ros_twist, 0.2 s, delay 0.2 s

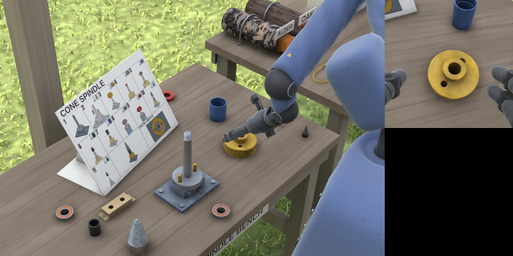R 629 -340 105, 63 -19 -75, -28 -96 1, 117, tips 0 -71 177, 15 69 178, -15 68 178. Base. Camera -254 856 1297, 53 -57 -62, -73 -69 1

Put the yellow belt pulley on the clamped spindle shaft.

twist: {linear: {x: 0.001, y: 0.006, z: 0.001}, angular: {x: 0.00, y: 0.00, z: 0.00}}
gripper: {position: 0.117}
thumb: {thumb_x: 0.000, thumb_y: 0.000, thumb_z: 0.000}
index: {index_x: 0.000, index_y: 0.000, index_z: 0.000}
middle: {middle_x: 0.000, middle_y: 0.000, middle_z: 0.000}
cmd_vel: {linear: {x: 0.000, y: 0.000}, angular: {z: 0.00}}
